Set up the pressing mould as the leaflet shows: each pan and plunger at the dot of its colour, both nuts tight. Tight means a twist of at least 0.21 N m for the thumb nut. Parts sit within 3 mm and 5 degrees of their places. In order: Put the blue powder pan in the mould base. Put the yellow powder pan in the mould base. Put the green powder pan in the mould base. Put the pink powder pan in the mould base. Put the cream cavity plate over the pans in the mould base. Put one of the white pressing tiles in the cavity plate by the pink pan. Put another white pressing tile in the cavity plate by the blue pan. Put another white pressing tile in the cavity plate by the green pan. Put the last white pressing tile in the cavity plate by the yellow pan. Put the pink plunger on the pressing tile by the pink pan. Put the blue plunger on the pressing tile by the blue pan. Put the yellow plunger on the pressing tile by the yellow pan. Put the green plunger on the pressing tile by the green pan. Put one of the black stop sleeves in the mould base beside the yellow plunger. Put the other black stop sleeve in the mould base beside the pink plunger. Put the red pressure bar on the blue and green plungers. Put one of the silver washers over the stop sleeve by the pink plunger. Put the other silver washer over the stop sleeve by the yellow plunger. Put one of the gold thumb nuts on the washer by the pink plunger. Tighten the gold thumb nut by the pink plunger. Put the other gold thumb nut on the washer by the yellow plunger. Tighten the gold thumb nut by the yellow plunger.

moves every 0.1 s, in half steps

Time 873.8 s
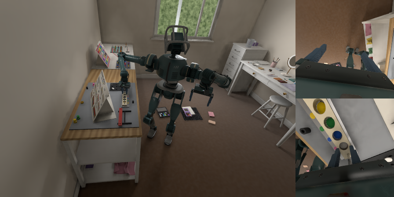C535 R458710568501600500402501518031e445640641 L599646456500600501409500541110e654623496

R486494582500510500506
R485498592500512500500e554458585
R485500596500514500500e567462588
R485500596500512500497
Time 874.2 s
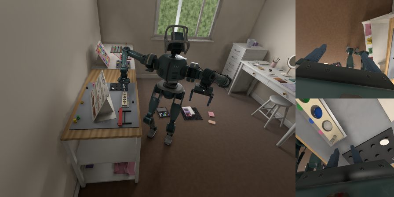C535 R456709585501600500403501525037e457631660 L599646456500600501409499541110e654623496

R487504594502512500500
R487506590500512500500
R489510573500510500500
R491512551e537488525
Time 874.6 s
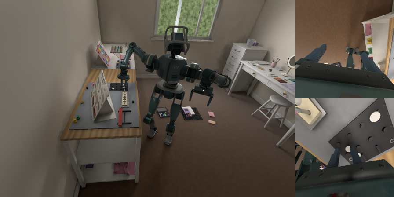C535 R452710607501600499406501535034e472623672 L599646456500600500409500541110e654623496

R495510527502504502500
R497506508
R500502502500500500500
hold
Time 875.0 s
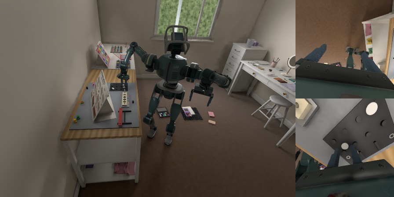C535 R452712610500600500407500536034e475622673 L599646456500600501409500541110e654623496

hold
hold
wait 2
R498514498
R498528498
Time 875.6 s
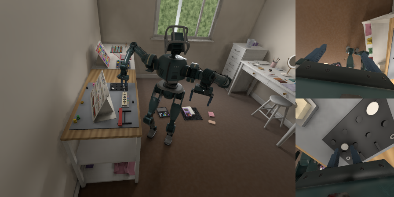C535 R451713610500600500407500536034e474623673 L599646456500600500409500541110e654623496

R500530498
R500524500
R500514500
hold
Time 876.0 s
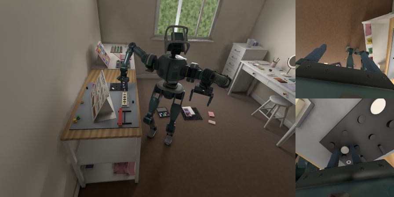C535 R451718610500600500407500536034e471624671 L599646456500600500409500541110e654623496

hold
R500500500500500500488
hold
hold
hold
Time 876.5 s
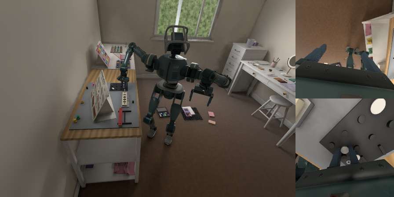C535 R451718610500600500407500536024e471624671 L599646456500600500409500541110e654623496

R500500500500500500496
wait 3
R500480500
R500458498
R501434488e521496514
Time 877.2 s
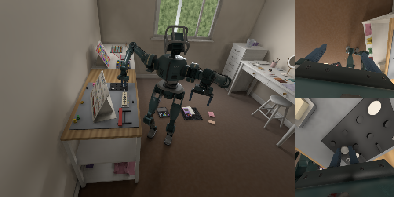C535 R451714610500600500407500536024e473622672 L599646456500600500409500541110e654623496

R503418472e511502507
R509422447500502500500e481512488
R513438424
R515462406500502498500
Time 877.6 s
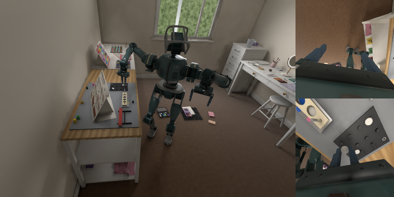C535 R453697599500600500407500537024e470625670 L599646456500600500409500541110e654623496

R516482396500504498500
R516494392
R516502394498502500500
R516512394498504502500
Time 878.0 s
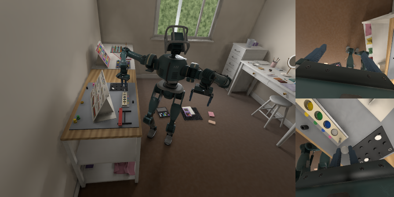C535 R456695579501600500408501539024e450634651 L599646456500600500409500541110e654623496

R514524398
R514546412498502500500
R512564435
R507562465
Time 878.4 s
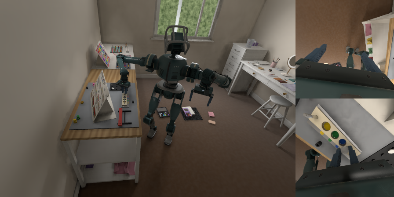C535 R459704557500600500409500541024e441645630 L599646456500600500409500541110e654623496

R501548488
R500524498
hold
hold
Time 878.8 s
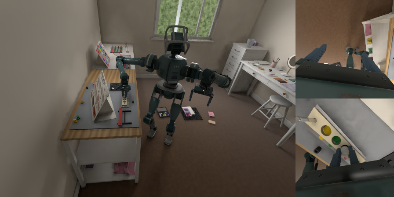C535 R460711555500600499409501541024e441647628 L599646456500600500409500541110e654623496

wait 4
R498502500
R498504500498502502500
R500504500496502502500
R500504500
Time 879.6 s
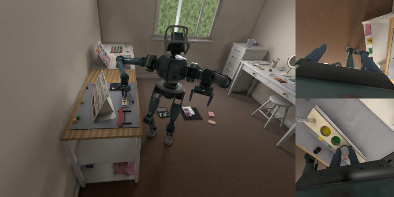C535 R460711555499600497409500542024e441647629 L599646456500600501409500541110e654623496

R500506502
R500506502
hold
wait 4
R502498498
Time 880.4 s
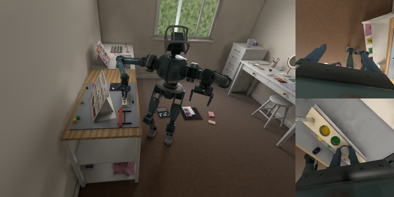C535 R460712555499600497409500542024e441647629 L599646456500600500409500541110e654623496

R502496498
hold
R500502500
R500504500
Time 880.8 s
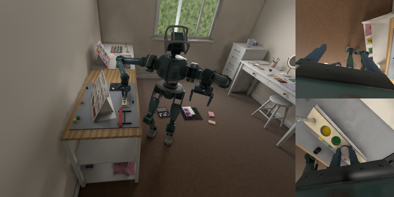C535 R460712555499600497409500542024e441647629 L599646456500600500409500541110e654623496

hold
hold
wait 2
R500500500500498500515
R500500500500498500506
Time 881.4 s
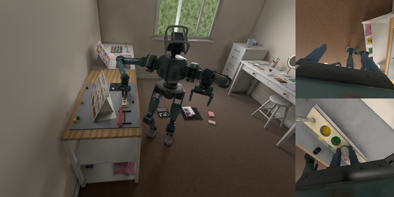C535 R460712555499600497409500541027e441647629 L599646456500600500409500541110e654623496

hold
hold
R498494502500502500500
R495484507500504502500
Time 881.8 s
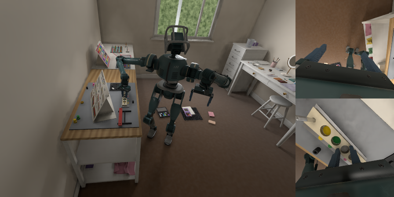C535 R460712555499600497409500541030e441647629 L599646456500600501409500541110e654623496

R482480522498512504500
R464484546497524510500
R452492565495534515503
R445496574494538517500
